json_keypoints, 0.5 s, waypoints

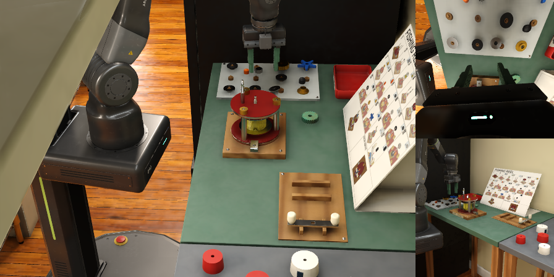R 408 255 102, 0 -1 -100, 95 32 0, 57. Base. Camera 729 -1367 1041, -24 78 -58, 96 26 -4
{"arm": {"points": [408.6, 256.2, 221.6, 372.1, 242.9, 101.8, 444.8, 267.2, 101.4]}, "base": [0.0, 0.0, 0.000]}

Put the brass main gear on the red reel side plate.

{"arm": {"points": [428.7, 416.9, 172.0, 405.4, 386.5, 52.0, 453.1, 446.5, 52.0]}, "base": [-0.2, 0.1, 0.000]}
